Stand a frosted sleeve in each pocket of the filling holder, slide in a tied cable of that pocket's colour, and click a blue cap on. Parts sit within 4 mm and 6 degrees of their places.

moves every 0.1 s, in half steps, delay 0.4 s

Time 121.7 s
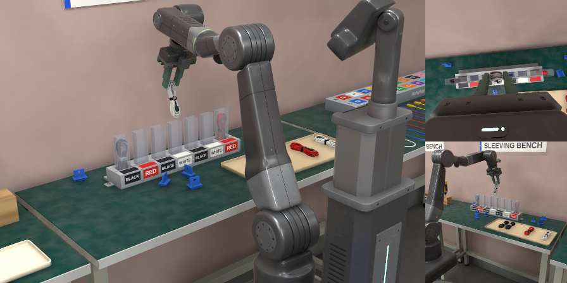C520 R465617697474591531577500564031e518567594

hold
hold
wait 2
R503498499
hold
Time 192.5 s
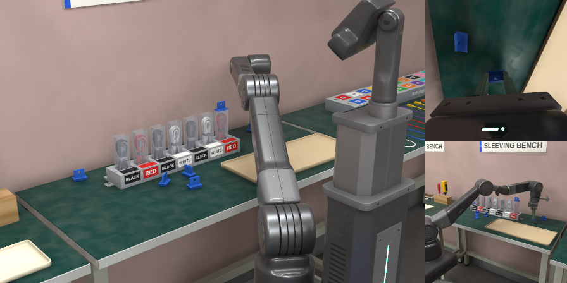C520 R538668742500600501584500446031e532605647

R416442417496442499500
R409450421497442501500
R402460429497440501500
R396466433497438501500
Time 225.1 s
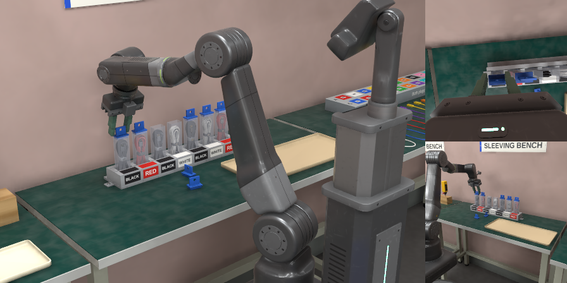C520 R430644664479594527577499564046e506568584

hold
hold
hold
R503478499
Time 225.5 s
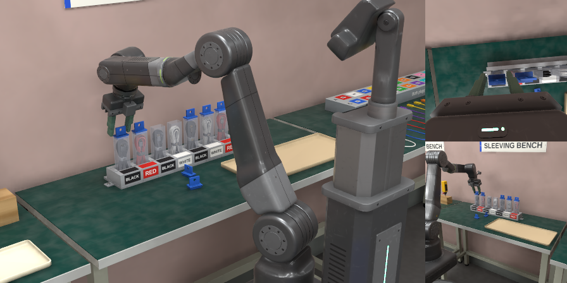C520 R430644664479594527577499564046e506568584

R503458497500500500503
R512452489501500503500
R526464479503500505500
R553486467503500505500
R577512460503502503500
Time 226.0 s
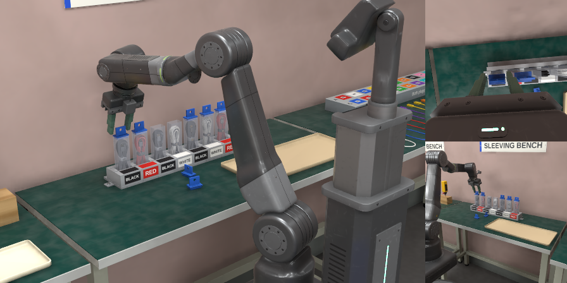C520 R431639664479594527577499564046e507567583

R596534460502506501500
R607550464502508501500
R611562472500510500500
R609568478500512500500
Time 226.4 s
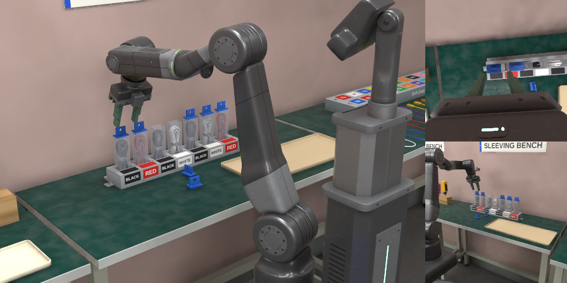C520 R441636658476593529577501563049e518563576

R603572484498512499500
R597570488498514499500
R582562494499514497500
R563552496497510497500
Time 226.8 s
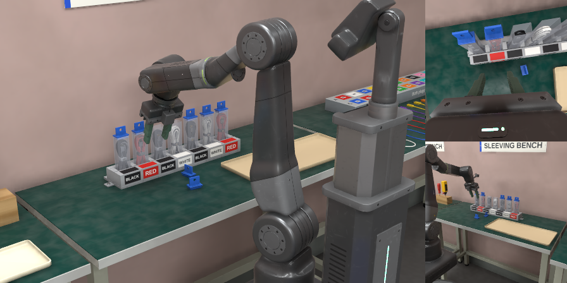C520 R464649652478592531582501557049e531560568

R539540498497506497500
R519528500497504495500
R509516499
hold
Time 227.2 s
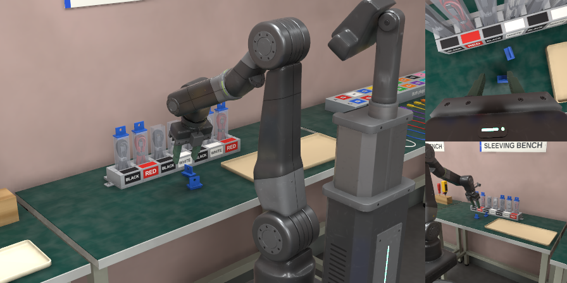C520 R482663650481593531587501550049e535559566

R500498500
hold
hold
hold
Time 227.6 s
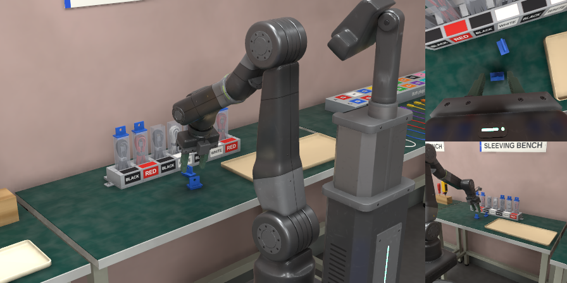C520 R484667650484594530587500548049e533559567

hold
hold
R499500502
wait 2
R500500500
hold
R500502500
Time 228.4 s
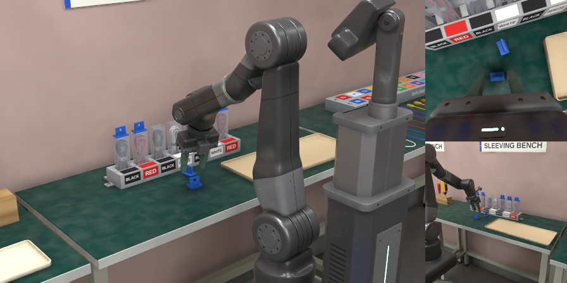C520 R484667650484594530587500548049e533560568

R502516501
R504530501498498499500
R503540499
R501542498
R501532498
R500518500
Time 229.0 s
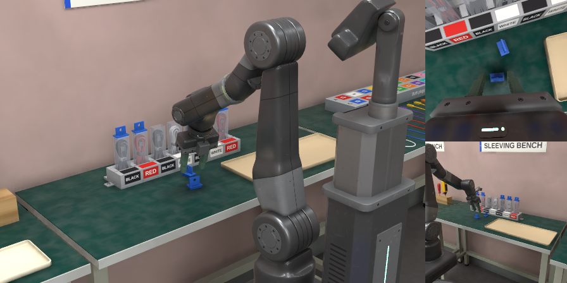C520 R484669651484594530587500549049e531560570

R500508500
hold
hold
R503498499499500502474
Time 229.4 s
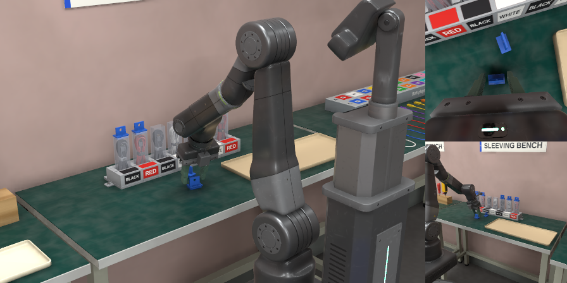C520 R484677651484594529587500549049e528561573

hold
R500498500
hold
hold
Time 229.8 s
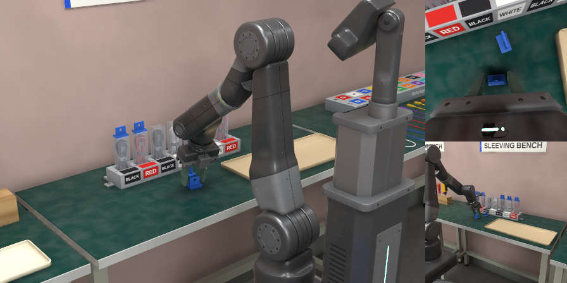C520 R484678651484594529587500549049e528561574

hold
hold
hold
R501478498
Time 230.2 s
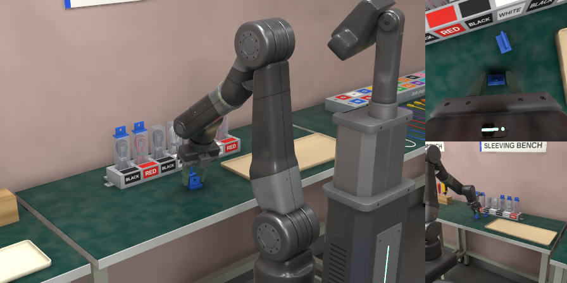C520 R484677651483594529587501549031e528561574

R499454502502498501500
R490430511504496501500
R478416526506496502500
R461408546506492502500
R447408562504490501500
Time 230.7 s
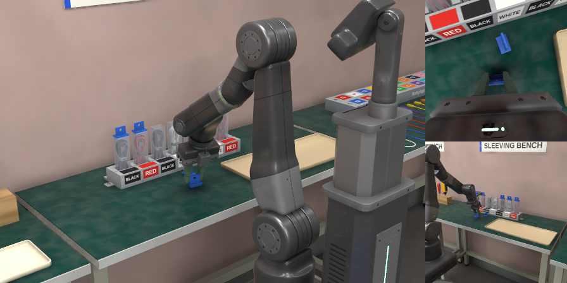C520 R484673651483594529587501550031e530560571

R440414573500490500500
R436420578500490500500
R436434578500488500500
R440448573498488499500
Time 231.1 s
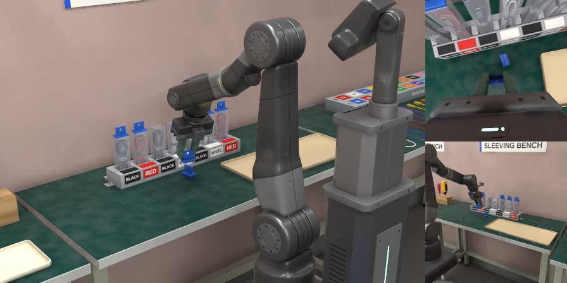C520 R476654660480593532584500554031e531560570

R448466561498492499500
R458482549498494499500
R471496535498496499500
R482504521
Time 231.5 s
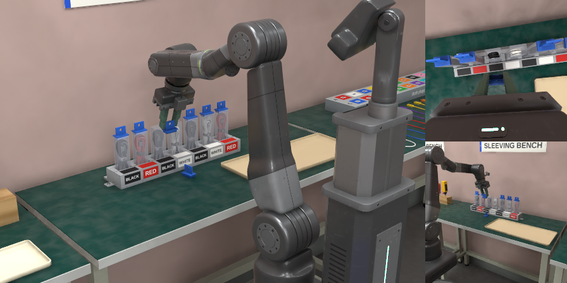C520 R463639676478593528579500561031e521563582

R493502508500498500500
hold
hold
R501500498
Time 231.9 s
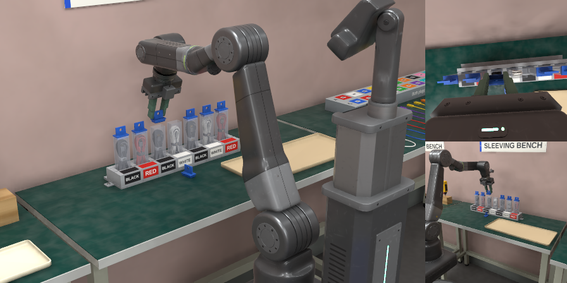C520 R455638685478594526577500564031e514567590

hold
hold
hold
hold
hold
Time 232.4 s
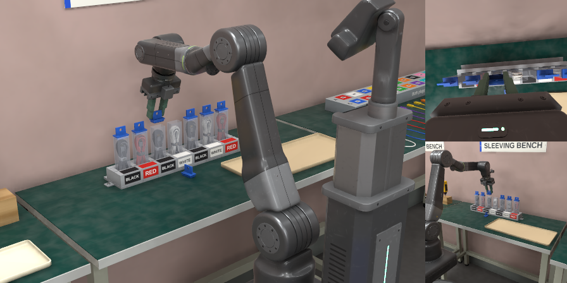C520 R455638685478594526577500564031e514567591

hold
R501496496
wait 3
R503506499
R503514499
R503516499
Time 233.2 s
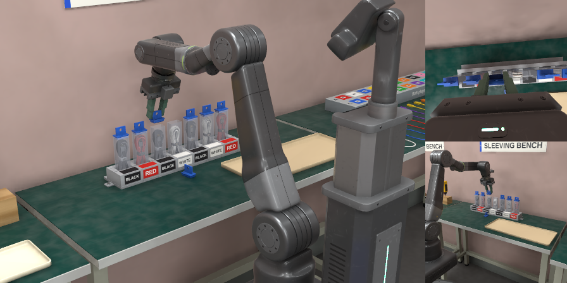C520 R455638684478594526577500564031e514567590

R503512499
R503510499
R501510498
R500516500
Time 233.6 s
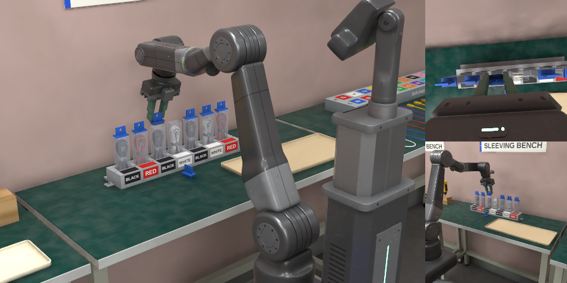C520 R455641685478594526577500564031e514567591

R500518500
R500514500
R500516500
hold
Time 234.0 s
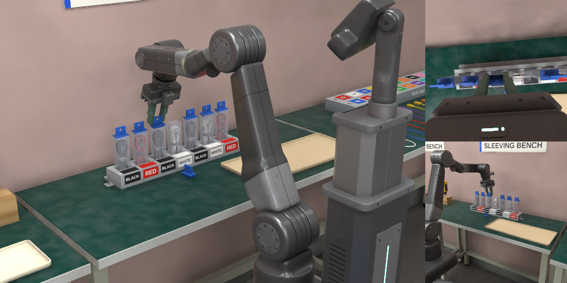C520 R455643685478594526577500564031e514567591

hold
R500506500
R501494498
R501490498
R501486498
R501488498
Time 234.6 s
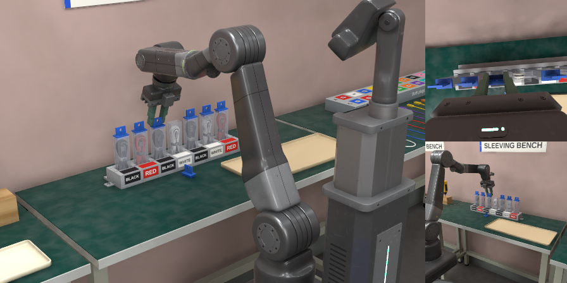C520 R455644685478594526577500564031e514568591

hold
hold
hold
R503504499
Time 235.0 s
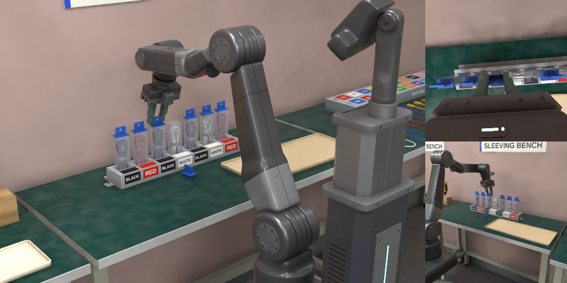C520 R455642685478594526577500564031e514567591

R503510499500500500515
R501510498
hold
hold
hold
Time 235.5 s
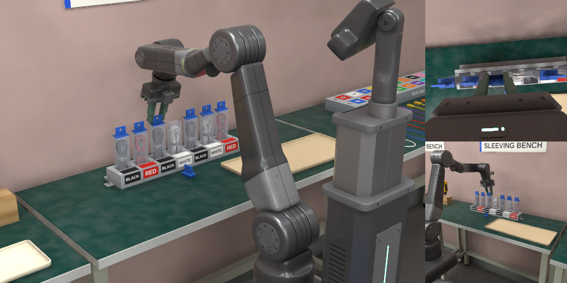C520 R455642685478594526577500564031e514567591

hold
hold
hold
hold
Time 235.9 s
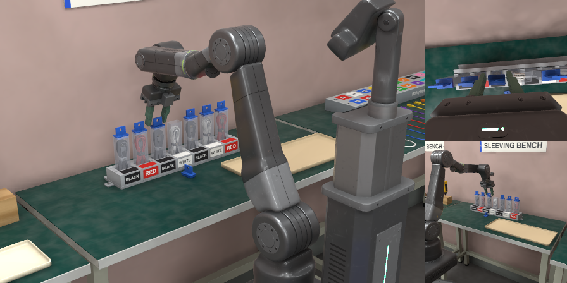C520 R455643685478594526577500564046e514567591

R503476499
R503456497500502500503
R510452489499512502500
R519466481499526504500
R536490468497546503500
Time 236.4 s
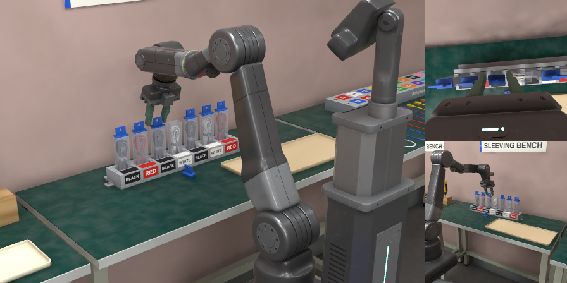C520 R455643685478594526577500564046e514567591

R549514460493562502503
R556534460492572499503
R558550465492576499503
R554562472492580497503
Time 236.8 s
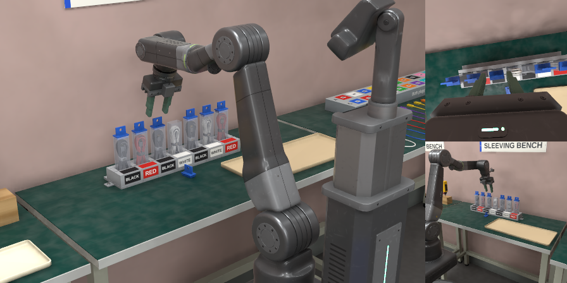C520 R458635682480594528585502553046e518565586

R549568479497580497500
R545572486499578496500
R542570489504574495500
R532564494506564494500
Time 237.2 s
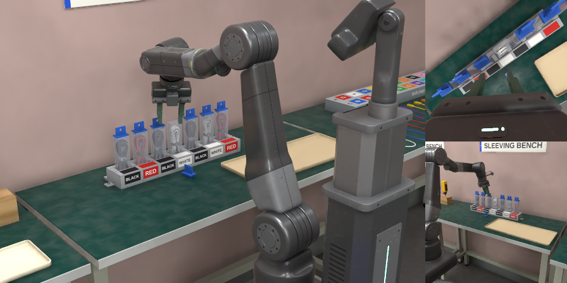C520 R470644674496596529600504502049e520563582

R522552497506552496500
R515538499503534497500
R511528499501518496500
R504514499
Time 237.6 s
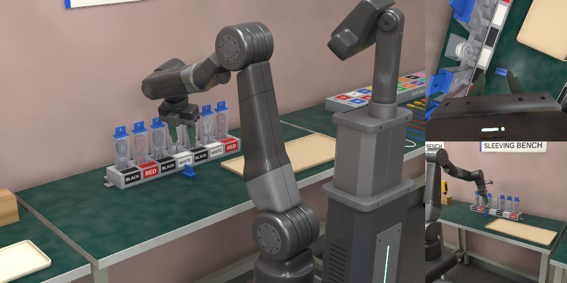C520 R479659671515595527585501448049e515566586

hold
R501498498502500501500
hold
R501498498500500500500
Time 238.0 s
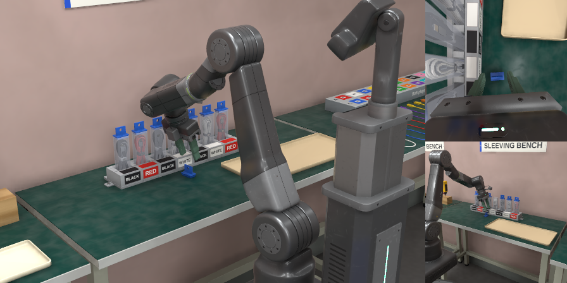C520 R482667671524594524572500431049e512568590

hold
hold
hold
R501514498
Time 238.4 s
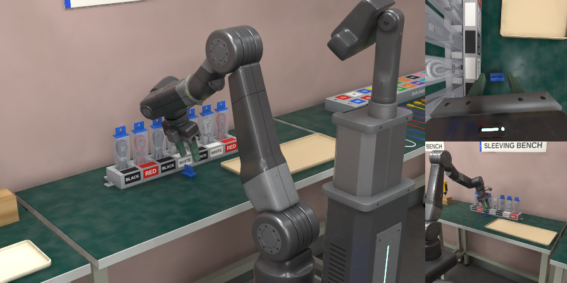C520 R482667671524594525572500430049e512567589

R501530496
R501540496
R503540499
R503532499
R501520498
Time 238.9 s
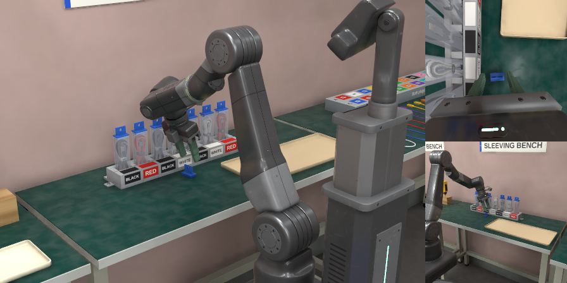C520 R482669671524594525572500430049e511568591

hold
hold
R503498499500500500474
hold
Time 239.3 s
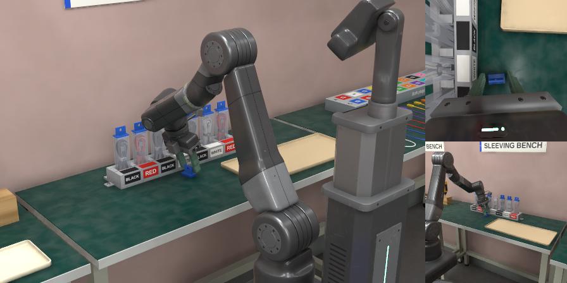C520 R482677671524594524572500430049e508570593

hold
hold
hold
hold
hold
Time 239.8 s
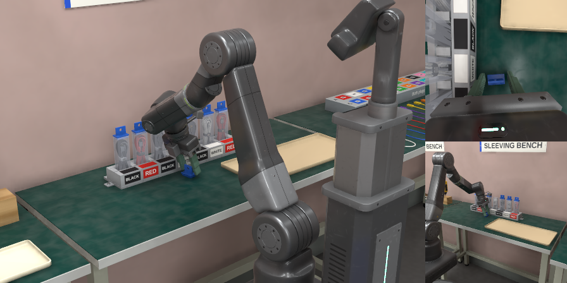C520 R482678671524594524572500430049e508570593

hold
R500478500
R500456500500496500500
R500442500497482503500
R497438501494466504500
R497430508492448506500
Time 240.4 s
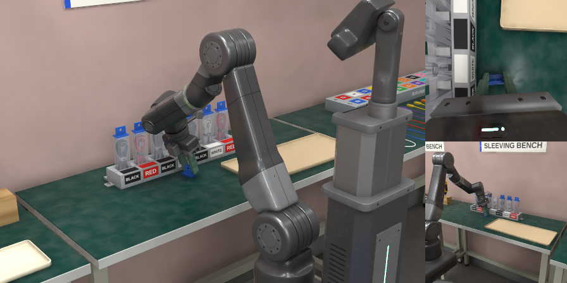C520 R482676671524594524572500430031e509569593

R496422513492436506500
R492418523496430507500
R488420530498426506500
R480426540503424505500
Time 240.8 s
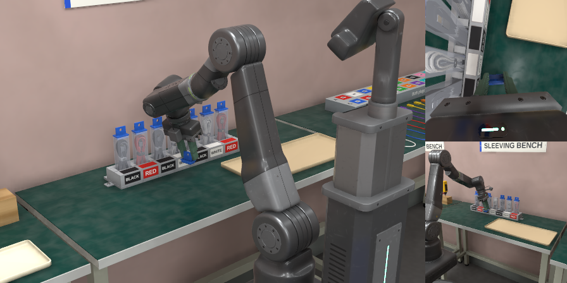C520 R481663672515595525586500450031e516566587

R475434549506424502500
R469448555508426501500
R464462556510428501500
R466478550511438499500
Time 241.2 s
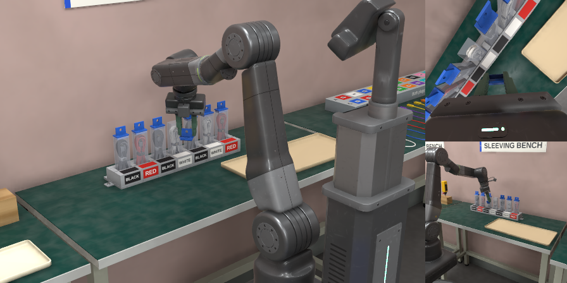C520 R479648677499596527600503494031e521564584

R472488539509452499500
R478498528504470499500
R485506518503482499500
hold
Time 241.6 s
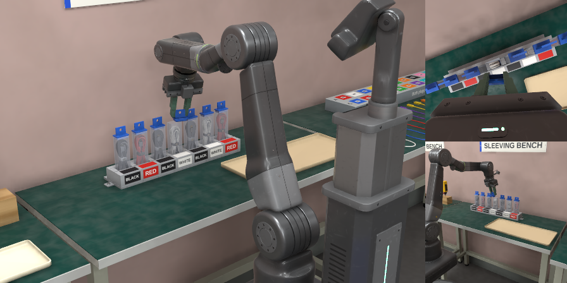C520 R471637690482594527586502551031e519566591

R498500499
hold
hold
hold
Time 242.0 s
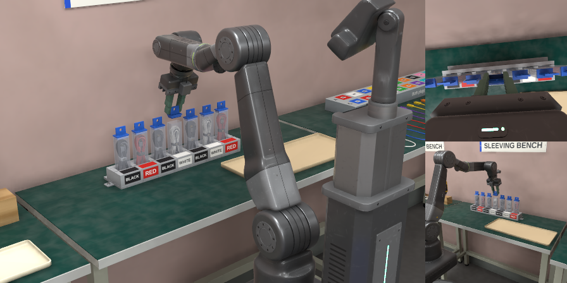C520 R468638695479594526577500564031e517568595

R500506500
R500514500500498500500
R501516498
R501512496
R501510496
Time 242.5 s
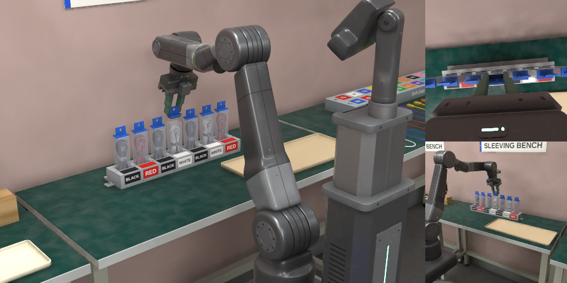C520 R468639695479594527577500564031e517568595

R501510498
R500514500
R500518500
R500516500
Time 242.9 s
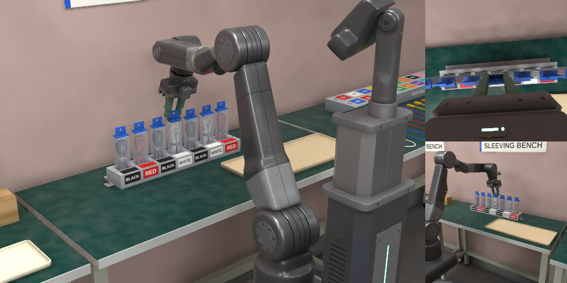C520 R468642695478594526576500564031e516568596

R498516499
hold
R498514499
R501504498
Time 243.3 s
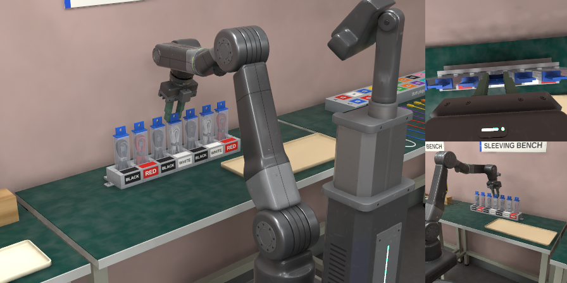C520 R467644695478594527576499564031e516568596

R501494498
R501488498
R501486498
R501488498
hold
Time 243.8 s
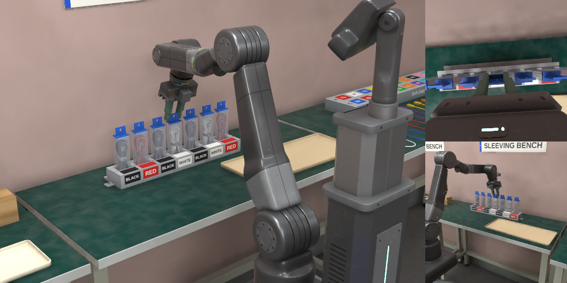C520 R467644695478594527576499564031e516569596

hold
hold
R501506498
R501512498500500500515
